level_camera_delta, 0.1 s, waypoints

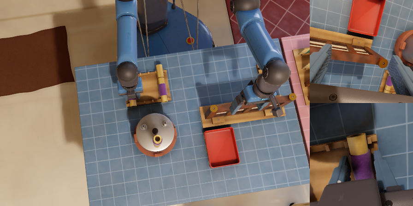R -92 1458 344, 2 99 -16, -99 0 -15, 41. L 318 1218 246, -17 95 -27, -96 -22 -19, 94. Camera 1485, 0 98 21, 100 0 0

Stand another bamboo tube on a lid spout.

R500501500500500499460 L500499500
